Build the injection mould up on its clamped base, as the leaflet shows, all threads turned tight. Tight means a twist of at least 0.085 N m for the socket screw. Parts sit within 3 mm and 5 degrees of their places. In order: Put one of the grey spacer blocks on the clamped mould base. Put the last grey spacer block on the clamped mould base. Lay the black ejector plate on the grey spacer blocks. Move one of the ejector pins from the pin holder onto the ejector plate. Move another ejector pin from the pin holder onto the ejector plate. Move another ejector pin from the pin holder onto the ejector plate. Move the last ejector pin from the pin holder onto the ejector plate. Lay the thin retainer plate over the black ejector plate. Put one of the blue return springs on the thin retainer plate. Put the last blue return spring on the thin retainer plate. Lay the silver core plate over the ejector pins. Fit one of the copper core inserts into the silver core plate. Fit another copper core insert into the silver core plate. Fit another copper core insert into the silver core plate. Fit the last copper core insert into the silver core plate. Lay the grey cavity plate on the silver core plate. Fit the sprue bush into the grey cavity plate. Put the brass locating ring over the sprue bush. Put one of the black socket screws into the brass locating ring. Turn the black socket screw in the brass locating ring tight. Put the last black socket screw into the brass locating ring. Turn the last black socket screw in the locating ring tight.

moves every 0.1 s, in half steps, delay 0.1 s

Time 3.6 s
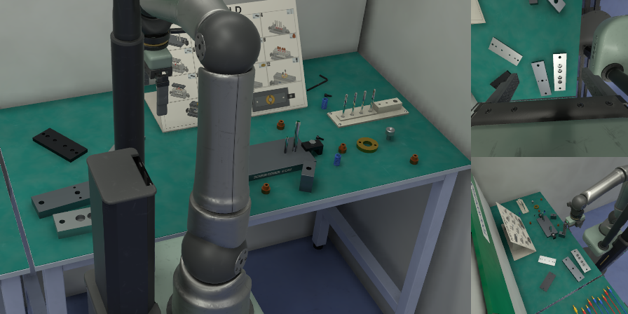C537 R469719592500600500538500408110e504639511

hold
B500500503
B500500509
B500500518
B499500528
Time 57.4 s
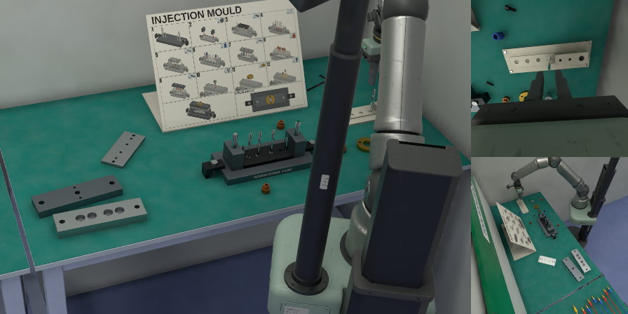C537 R612763691500600500593500538019e597667610

R500518500500498500500
R500536500
R500544500
R500538500
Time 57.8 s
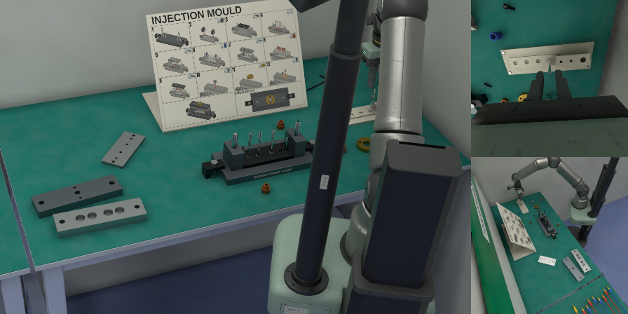C537 R612767691500600500592500538019e597668611

R500524500
hold
hold
hold
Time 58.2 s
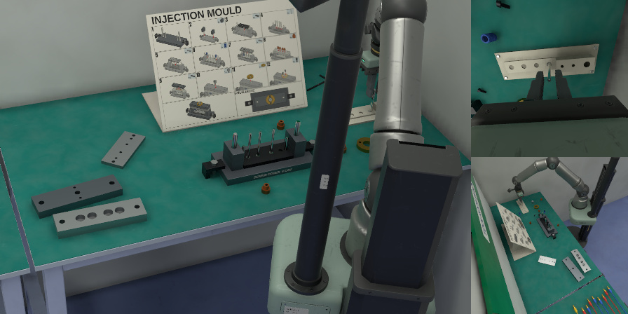C537 R612772691500600500592500538019e597670613

hold
R500500500500500500481
hold
hold
hold
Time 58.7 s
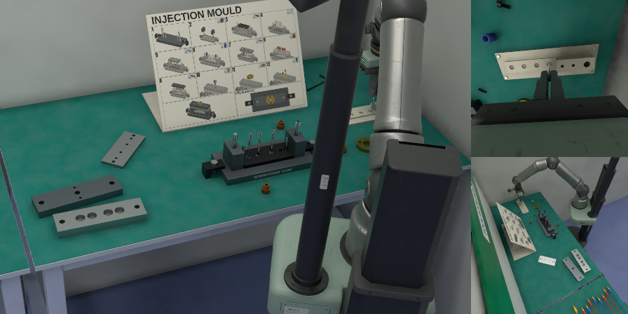C537 R612772691500600500592500538004e597670613

R498484498
R496452496
R478432480
R446432455
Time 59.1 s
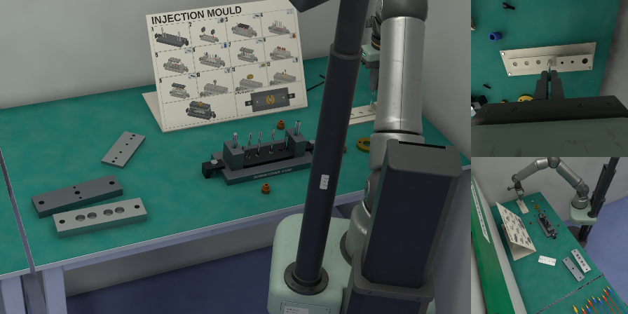C537 R611765690500600500592500538004e597668611

R422440435
R413450425
R411456423
R411456423
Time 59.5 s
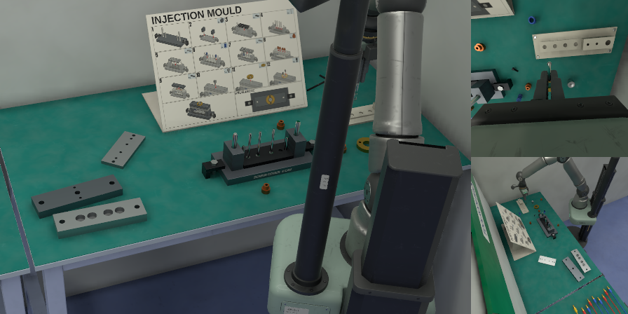C537 R594753676500600501592499538004e590655596

R411456423
R411456423
R411454423
R411454423
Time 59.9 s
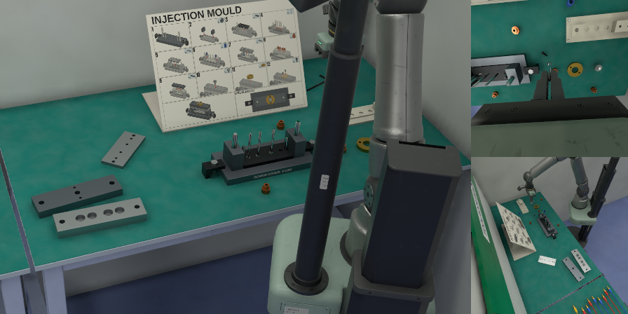C537 R575743659500600501592499538004e585646580

R411458423
R411462423
R415488427
R424532436
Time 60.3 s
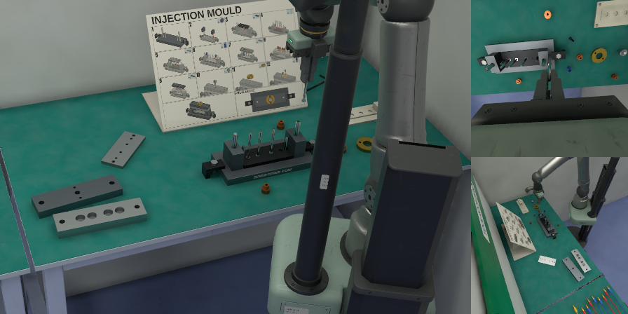C537 R555734642500600501592499539004e584641565

R446574457
R474604480
R495610494
R500598500
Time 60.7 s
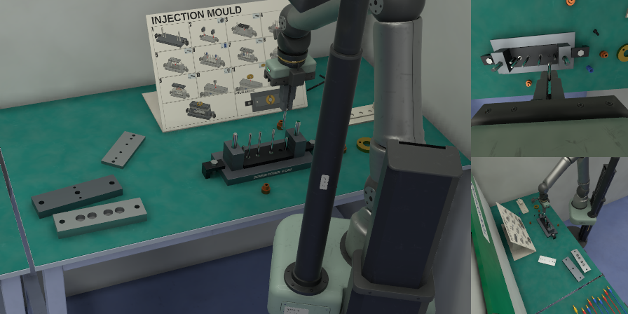C537 R546752634501600500592500539004e580642566

R500564500
R500528502
R502504500
hold
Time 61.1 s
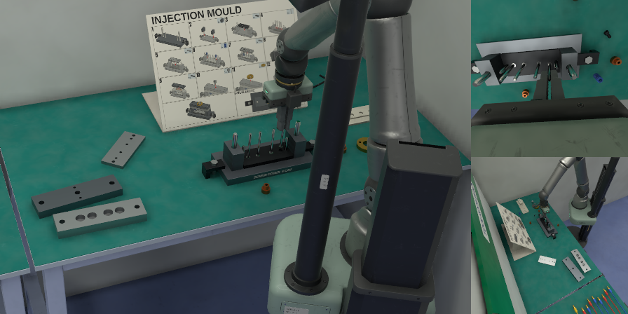C537 R546764634500600500592500539004e577645574

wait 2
R500504500
R500508500
R500512500
R500512500
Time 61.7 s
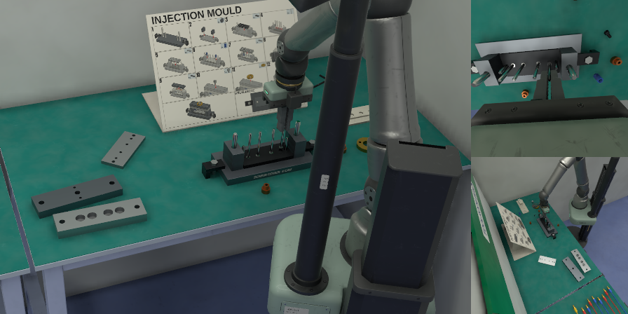C537 R546764634500600500592500539004e576645574

R500512500
R500510500
R500506500
hold
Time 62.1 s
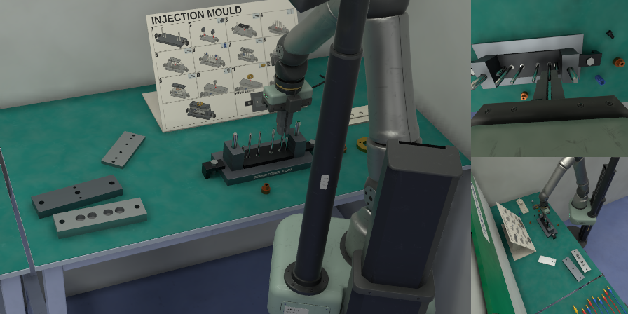C537 R546767634500600500592500539004e576646576

hold
R500502500500500502510
hold
hold
hold
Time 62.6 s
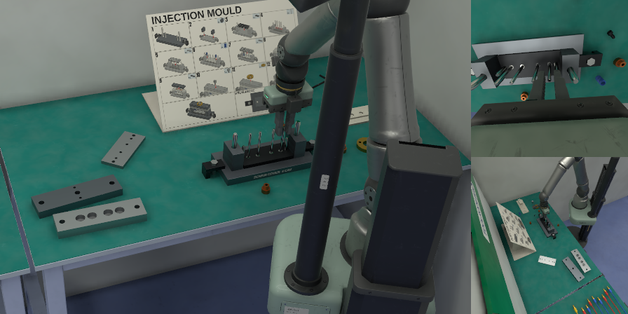C537 R546767634499600500592501539014e576646576

R500484500
R500454500
R480438502500506500500
R448446501500512500500
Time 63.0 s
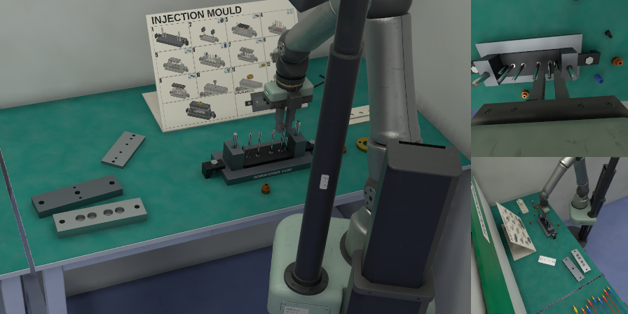C537 R546763634499600500592501539014e577644573

R418472501500518498500e468506499
R402502501500520498500e449518518
R394524501500522500540
R394530503500522502540
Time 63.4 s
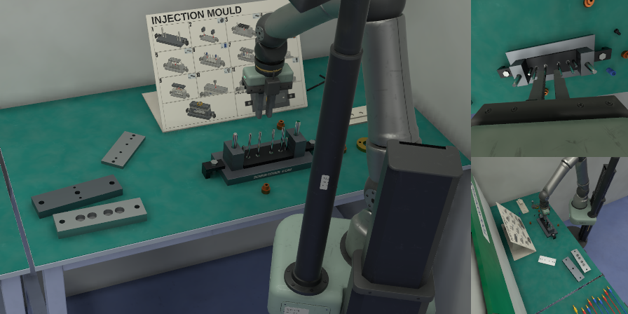C537 R530756634500600500596500527014e571646573

R396532501500522502540
R396532501500522500525
R396532501500522500500
R396532501500522502500
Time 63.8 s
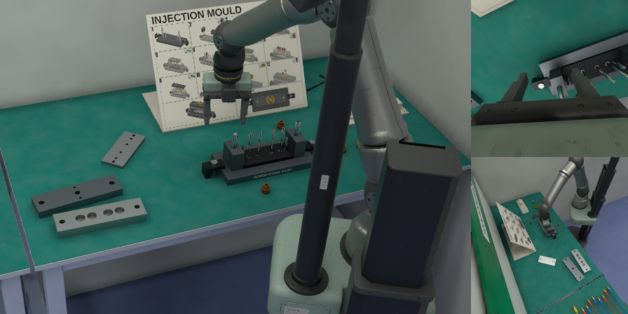C537 R507763635500600500599500510078e557653580

R396532501500522502500
R396532501500522500500
R396534501500522500500
R396534501500522502500
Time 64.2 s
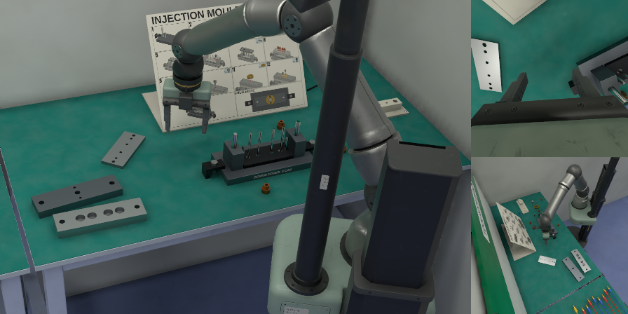C537 R484770635501600500600499493078e542664584

R396532501502522502500
R396532501502522500500
R404530502500520500500
R418526501500516502500
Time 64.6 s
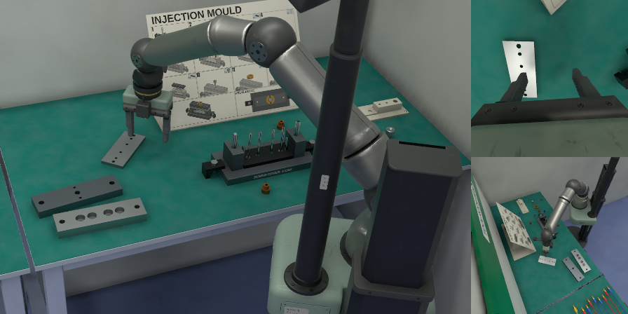C537 R461777635501600500597499476078e526681586

R444516501500512502500
R474506500
hold
hold
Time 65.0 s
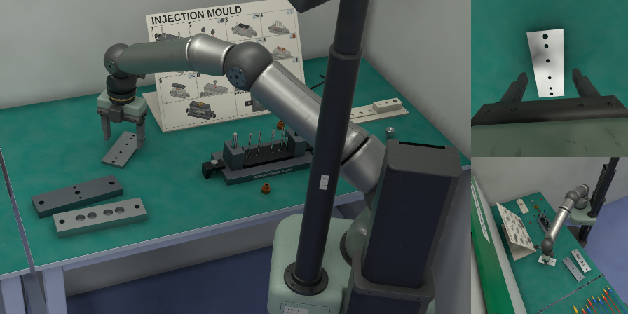C537 R448781635501600500594499467078e519693587

R500500500
R500506502
R500518504502500502500
R500528504
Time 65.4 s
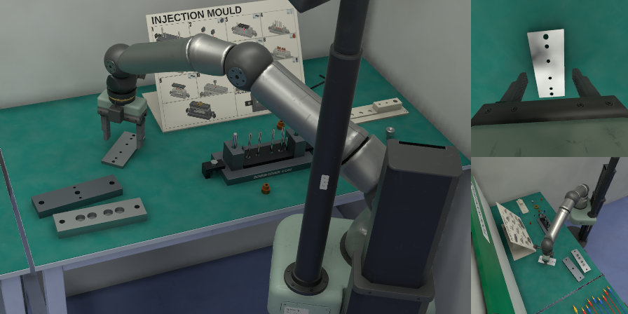C537 R448781635500600500594500467078e519693587

R500530500
R500522500
R500510500
R500502500
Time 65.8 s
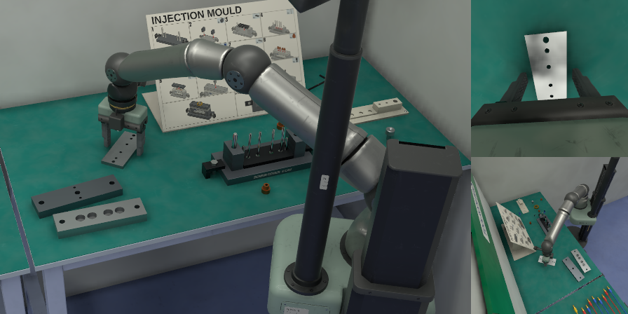C537 R448787636500600501594501467078e518695587

hold
hold
R500498500500500500460
R500500500500500500460
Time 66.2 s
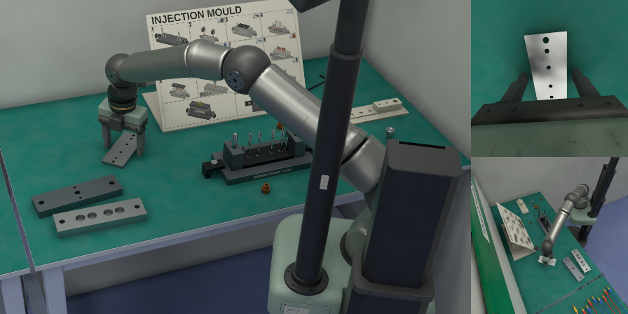C537 R448787636500600501594501467078e518695587

R500500500500500500460
R500500500500500500490
R500486500500500500490
R500458500500500500490
R516432501500504500500
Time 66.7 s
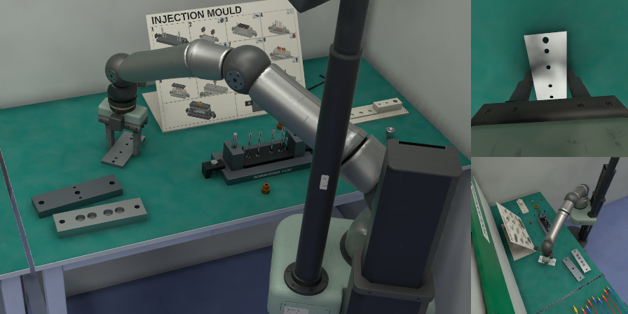C537 R448787635500600500594500467058e518695587

R546420498500514500500
R572426496500522500500
R588442494500524500500
R596458492500526500500
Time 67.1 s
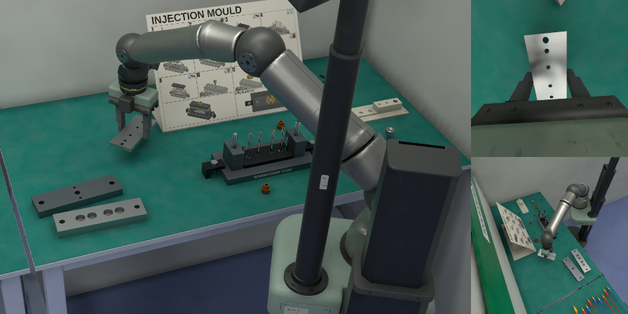C537 R457772635500600501591501459058e525681584

R600464493500528500500
R602464493500528500500
R602466493498526498500
R602466493500526498500
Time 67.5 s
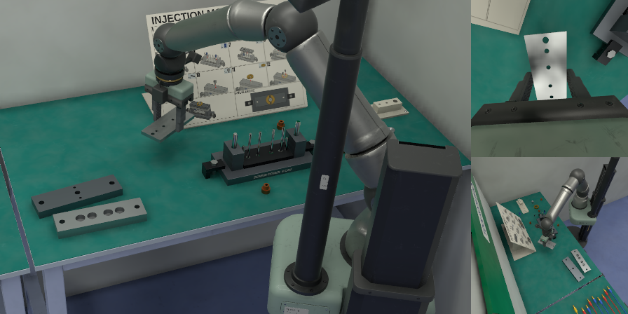C537 R479764634499600501581501441058e538664579

R600466493500528500500
R600466493500528500500
R600466493500526500500
R600468493500526498500
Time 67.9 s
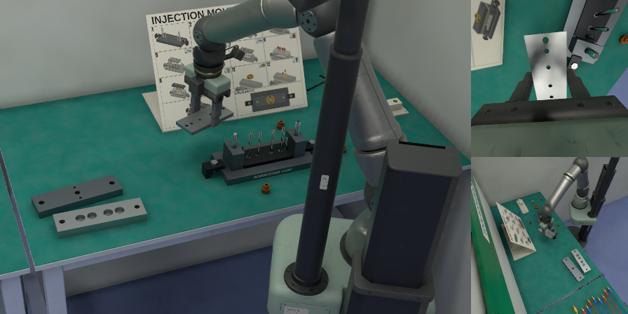C537 R501757632499600501567501425058e552653572

R602468493500528498500
R602478495500528500500
R602494493500528500500
R582518495498522500500
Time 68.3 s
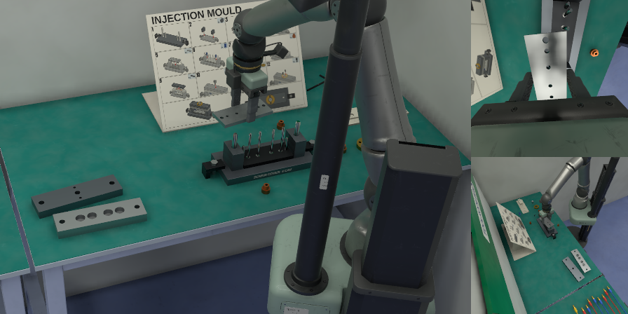C537 R523752631500600501550501413058e565645566

R550540498498514498500
R522540500500508498500
R508520499
hold
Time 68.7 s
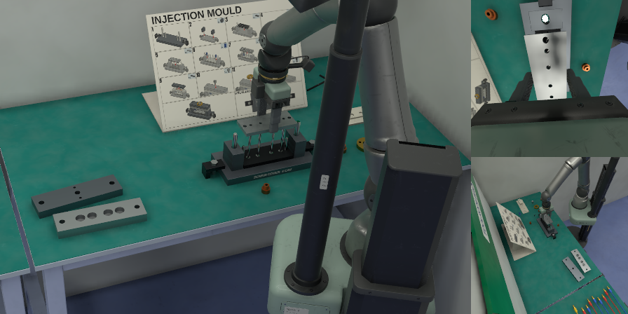C537 R535759630500600500538500408058e568644566

hold
hold
R500504500
R500510500
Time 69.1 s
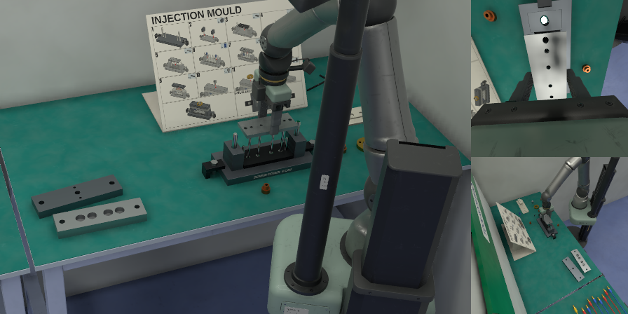C537 R536760630500600501538500408058e568644566

R500516498500502500500
R500520498
R498528500
R500534500
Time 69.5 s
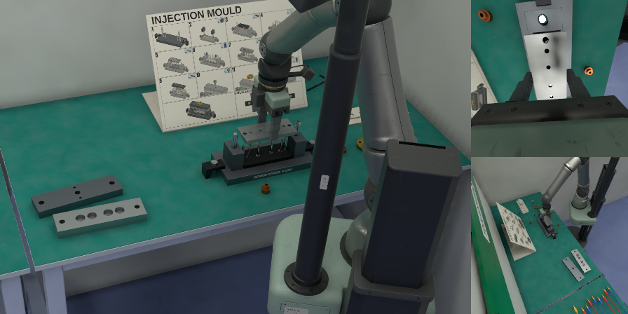C537 R536764630500600501538500407058e566645568

R500538500e475514516
R500540500
R500540500
R502538500
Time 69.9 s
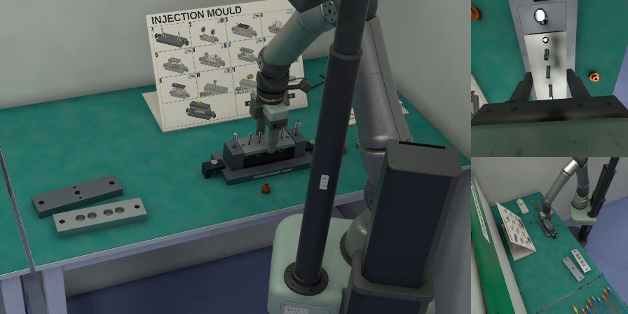C537 R536774630500600501538500407058e561648572

R500530500
R500520500
R500508500
hold
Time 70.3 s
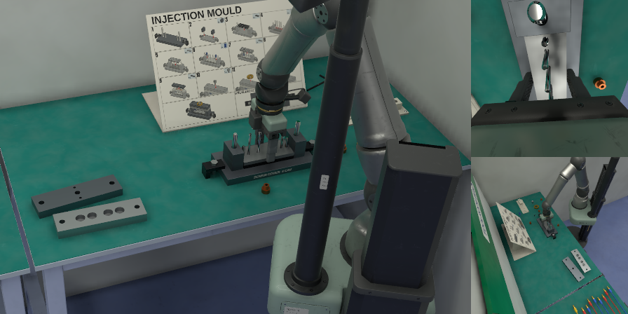C537 R536780630500600501538500407058e558651576

hold
R500502500500500500512
hold
hold
hold
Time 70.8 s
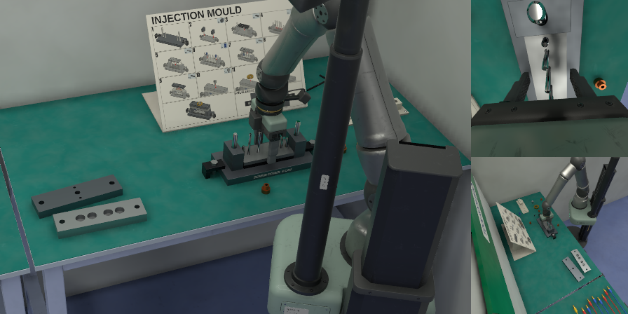C537 R536780630500600501538500407070e558652576

R500484498
R500454500
R508426499500502502500
R520408500500506500500
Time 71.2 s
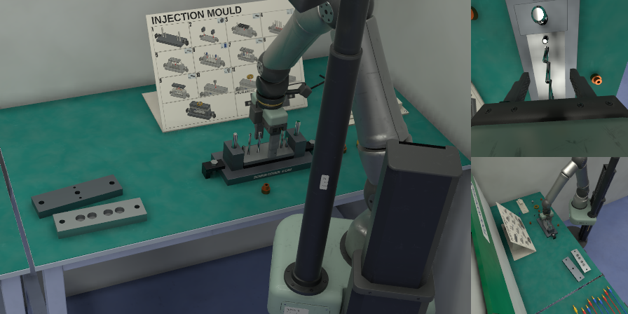C537 R536773630500600501537501407070e560650574

R542414502500510500500
R573436504500514500500
R597464504498516500500
R605486505498518500500
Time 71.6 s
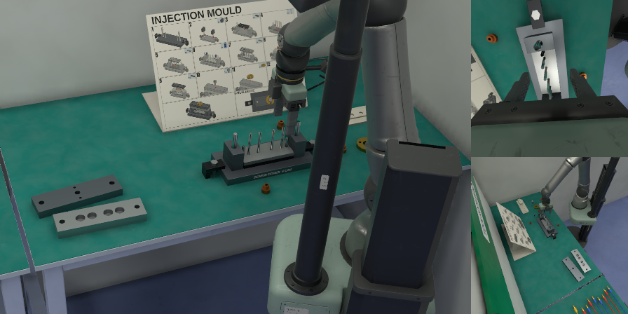C537 R548757630500600501529501404070e572643564

R607504507500518498462
R607516505500518498500
R599534503498516500500
R583560505500514500500
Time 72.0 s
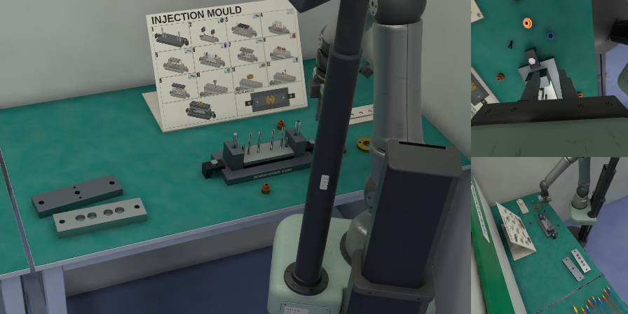C537 R571759631500600500516500401032e580641563

R554576503500512498500
R526576502500508498500
R508556499
R500524500
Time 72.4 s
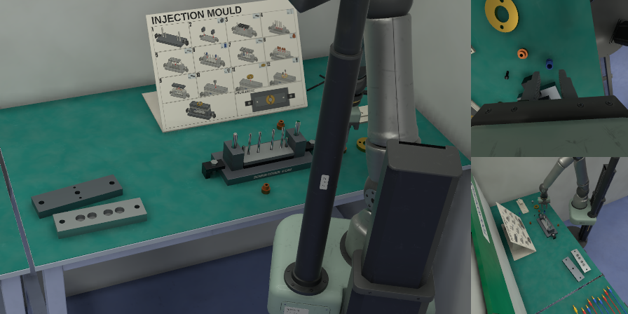C537 R581774632500600500509500400032e577645574

R500504500
hold
hold
R498516500
R498534500
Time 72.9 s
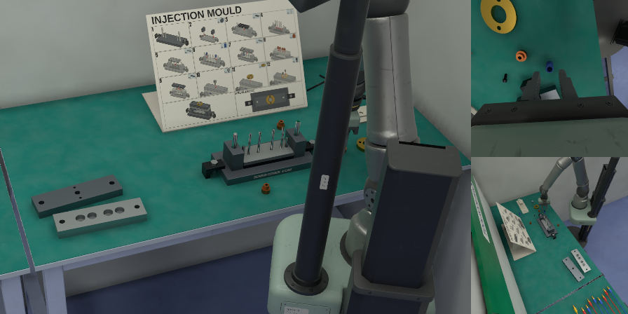C537 R581776632500600500509500400032e576646576

R498542500
R500538498
R500522500
hold
